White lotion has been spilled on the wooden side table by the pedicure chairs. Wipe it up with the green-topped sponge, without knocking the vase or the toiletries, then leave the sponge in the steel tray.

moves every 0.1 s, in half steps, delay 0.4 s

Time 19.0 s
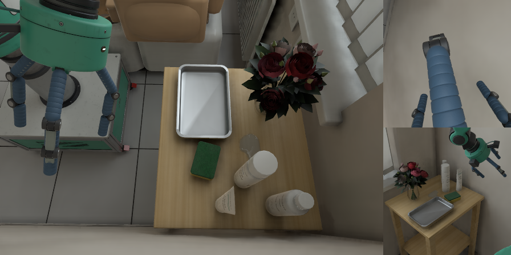C568 R449590279471572437593506463128e411430361

hold
R508504503499506493500
R520512506496514484495
R537524512492528472500
R554536515488540456491
R568546521487550443500
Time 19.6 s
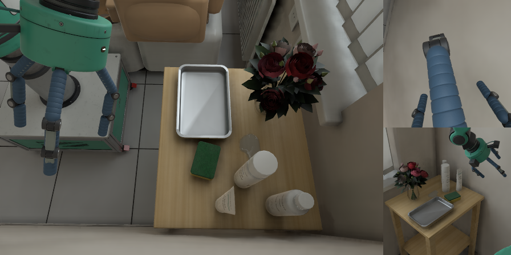C568 R449590279471572437593505463128e411430361

R576552524488558436496
R582556527490564435500
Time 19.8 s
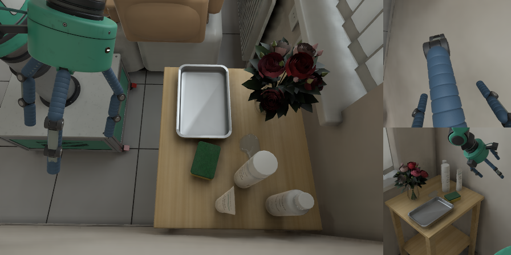C568 R452592280472573438590498456123e412430361

R582556527491566433495
R583556525491566433500
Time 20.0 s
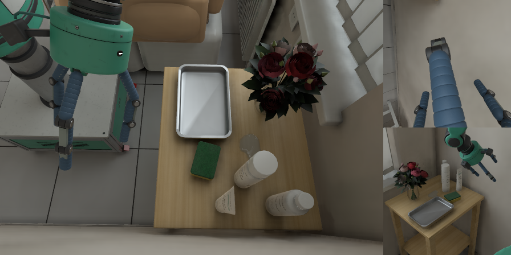C568 R458596281474575439579480442118e415433361

R583556525494566433497
R584562524498566435500
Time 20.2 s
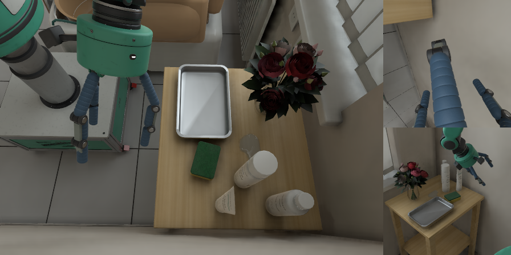C568 R467601284479577440557460428114e419437362

R583562523500566436500
R583566520500568436500
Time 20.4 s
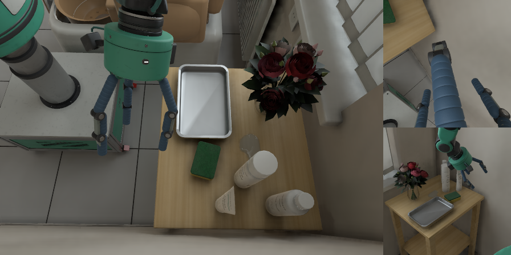C568 R476607287483580442527447419109e423442362

R583572517502570436497
R578570514504566441500
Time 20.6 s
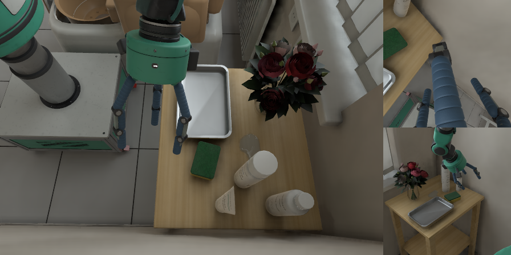C568 R484614289487582444493443418105e426447362

R571568510505558448500
R556558507505546459500
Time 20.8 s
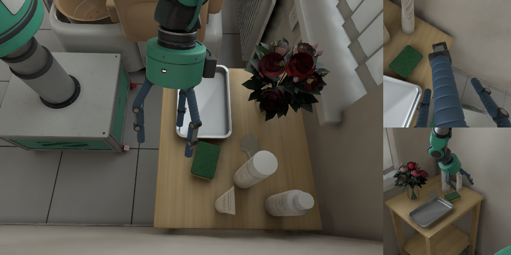C568 R493620291492584446460448425105e430453362

R538542502505532470500
R523522500503516480500
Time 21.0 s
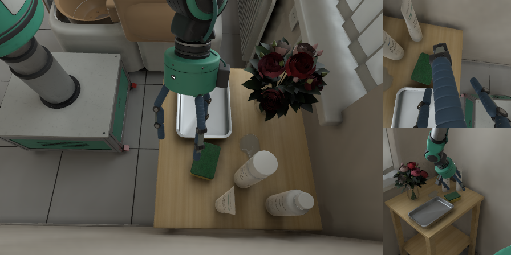C568 R502628293497585448432460439102e434461362

R508508500
R500502500500500497500
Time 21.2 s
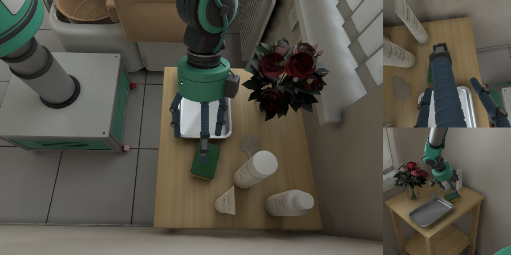C568 R509635294500586449415474455102e437468362

hold
hold
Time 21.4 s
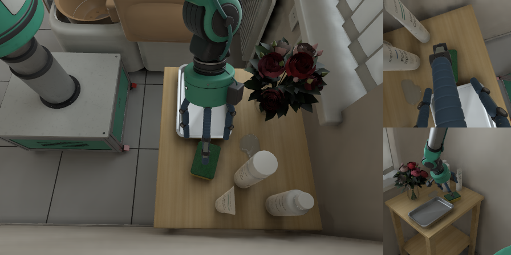C568 R513639294503587450409482464102e438473362

R501506496
R502518490
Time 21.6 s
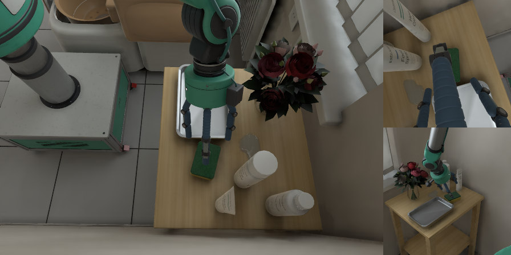C568 R513640294504587451408484464102e438474362

R502534484
R502544482
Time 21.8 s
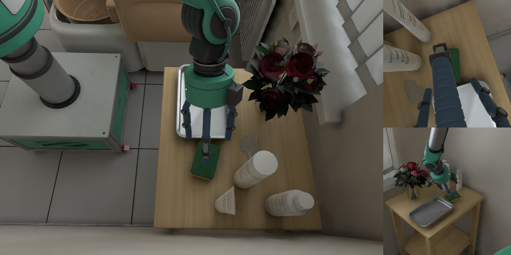C568 R513640294504587450408484465102e438474362

R502548479
R502548479
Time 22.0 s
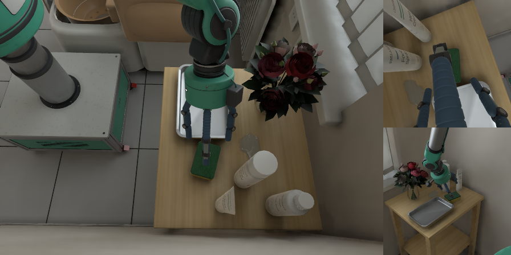C568 R513641294504587450408484464102e438475361

R502540484
R502530487
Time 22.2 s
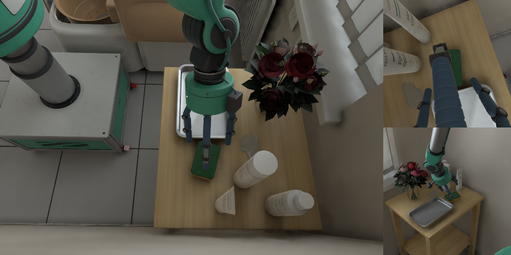C568 R513645292504587451408484464102e439477360

R500516492
R500506497
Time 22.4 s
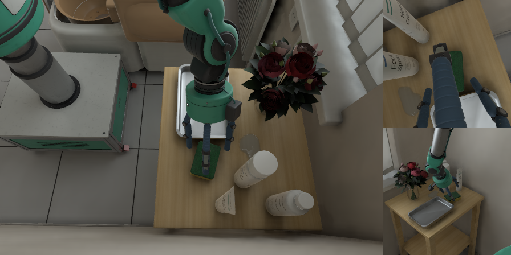C568 R514650290504587451408484465102e441482358

hold
R500500500500500500460
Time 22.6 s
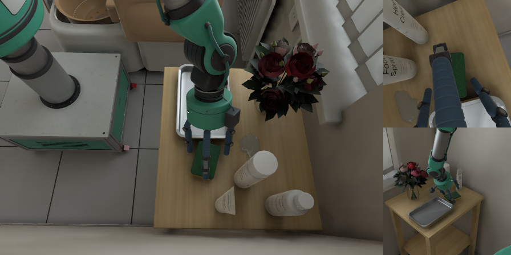C568 R514654288504587451408484464102e442486356

R500498500500500500460
R500498500500500500460
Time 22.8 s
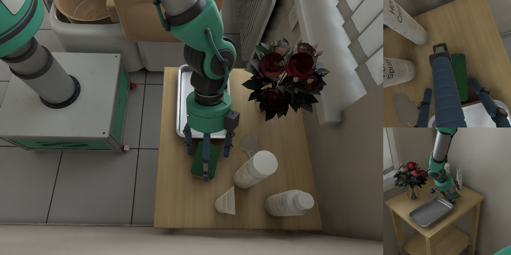C568 R514656287504587451408484464102e443488356

hold
R500500500500500500471
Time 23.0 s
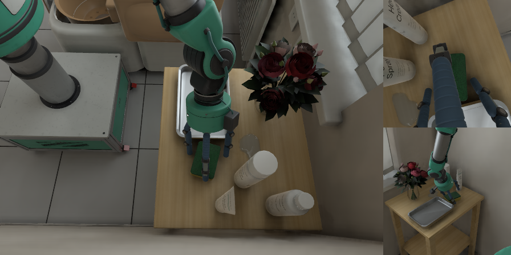C568 R514656287504587450408484464102e443488356

hold
hold
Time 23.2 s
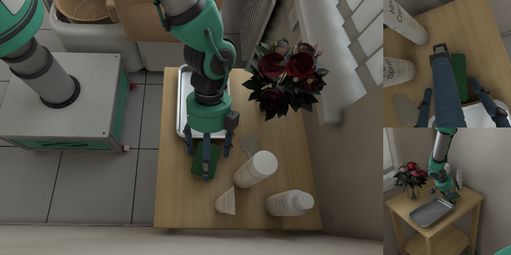C568 R514656287504587450408484464096e443488356

R500500500500500500493
hold
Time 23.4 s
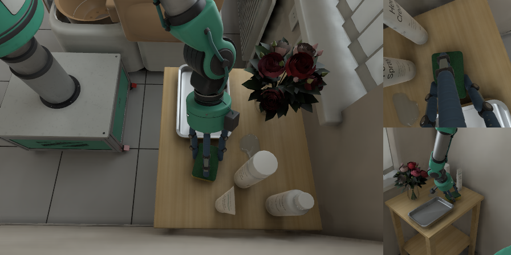C568 R514656287504587450408484464063e443488356

hold
R500484500500494500500
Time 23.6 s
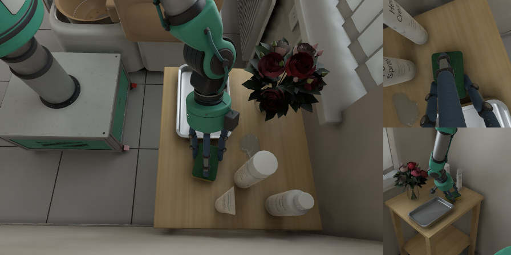C568 R514656287504587450408484464062e443488356

R500468500500488500500
R503454503500480500500
